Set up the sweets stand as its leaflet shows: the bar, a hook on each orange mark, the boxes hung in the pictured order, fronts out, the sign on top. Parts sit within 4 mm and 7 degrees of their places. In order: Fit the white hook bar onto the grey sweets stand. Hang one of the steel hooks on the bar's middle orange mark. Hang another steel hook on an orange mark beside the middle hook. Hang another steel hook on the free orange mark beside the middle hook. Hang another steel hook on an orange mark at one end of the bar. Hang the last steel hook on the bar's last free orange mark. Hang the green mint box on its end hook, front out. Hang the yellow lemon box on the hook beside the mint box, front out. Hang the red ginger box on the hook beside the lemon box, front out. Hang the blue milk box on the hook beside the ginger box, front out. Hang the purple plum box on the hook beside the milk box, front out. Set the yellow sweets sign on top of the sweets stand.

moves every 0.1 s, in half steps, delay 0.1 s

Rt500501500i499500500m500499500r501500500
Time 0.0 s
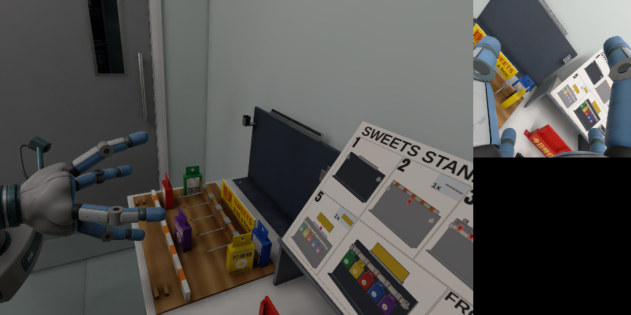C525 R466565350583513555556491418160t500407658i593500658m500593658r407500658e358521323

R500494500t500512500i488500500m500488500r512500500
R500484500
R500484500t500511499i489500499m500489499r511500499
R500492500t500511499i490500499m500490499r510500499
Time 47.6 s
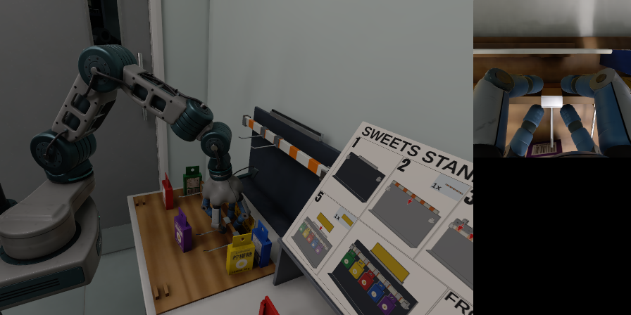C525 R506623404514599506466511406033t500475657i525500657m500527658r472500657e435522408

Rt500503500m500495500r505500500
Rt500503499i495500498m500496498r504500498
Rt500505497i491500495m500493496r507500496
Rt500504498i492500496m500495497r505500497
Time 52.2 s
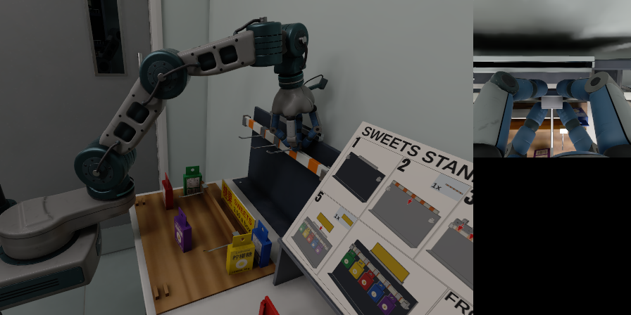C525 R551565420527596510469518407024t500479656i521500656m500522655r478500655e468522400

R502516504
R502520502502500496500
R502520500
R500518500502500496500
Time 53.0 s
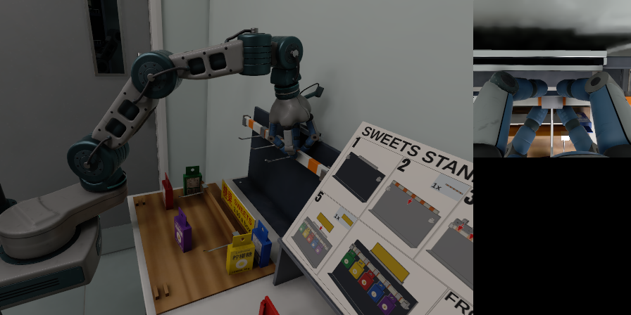C525 R550570420529595511469520407026t500478656i522500657m500522655r478500655e463523405

Rt500497500i503500500m500503500r497500500
Rt500497500i503500500m500504500r496500500
hold
Rt500498500i503500500
Rt500497501i504500500m500502501r498500501
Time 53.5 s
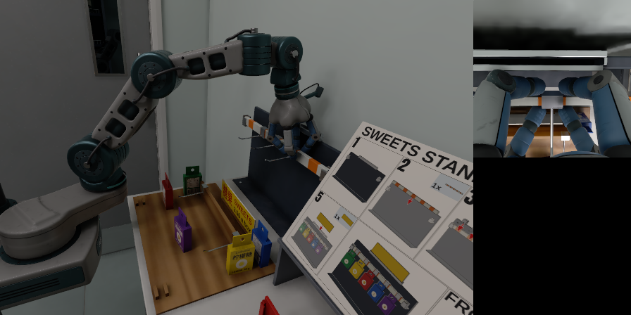C525 R550570420530595511469521407033t500475656i525500657m500526656r474500656e463523405

Rt500497501m500502502r497500502
Rt500497501i503500501m500503502
R500496500m500502501r498500501
R498482498
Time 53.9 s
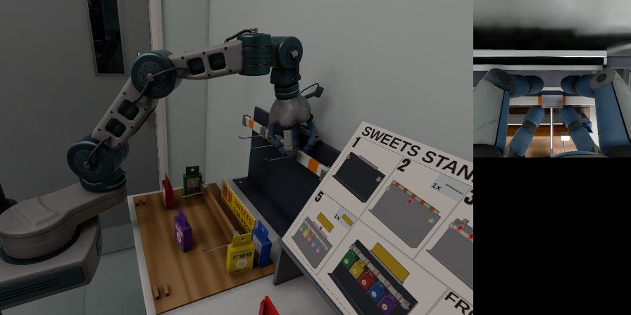C525 R550570420530595511469521407039t500471657i529500657m500529657r471500657e463523405

R492468495
R481466489
R471474482500500496500
R454486471497498492500
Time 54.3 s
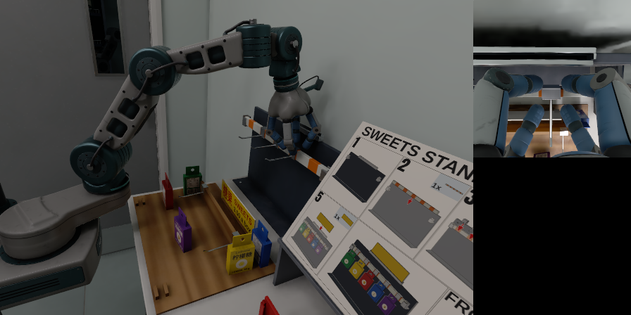C525 R548564418530595511469521407040t500471657i530500658m500529657r471500657e460520403

R433500461495498488500e392476526
R420508448493500486500
R415518440491500487500
R422538444487500489500
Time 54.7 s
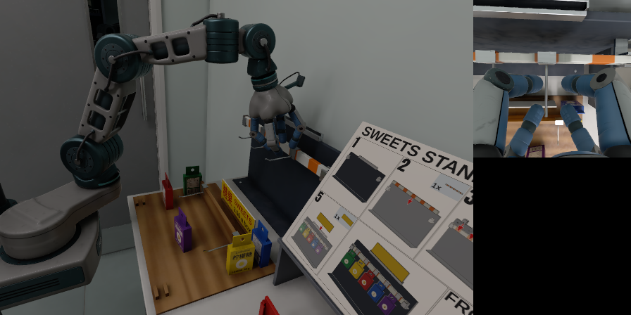C525 R534564409539592509472521406040t500471657i530500658m500529657r471500657e435514407

R432560449486502495500
R445578458484502501500
R457588463484504503500
R468596470484504507500
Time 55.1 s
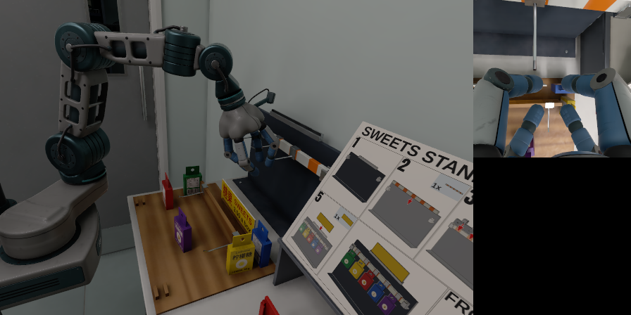C525 R520578399542591501473513405040t500471657i530500658m500529657r471500657e422512410

R474600476485504509500
R480602479483504509500
R483602481485504509500
R483596485487504509500
